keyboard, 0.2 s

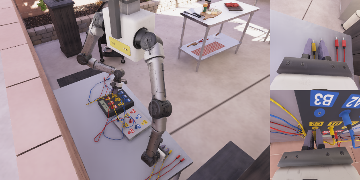R -199 1077 1121, -32 87 -38, 76 -1 -64, 11. L 181 1128 620, 67 45 58, 66 0 -75, 22. Base. Camera 1163, -1 68 73, 100 2 0

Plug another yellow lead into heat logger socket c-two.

R> f1 x11 L> f7 w1
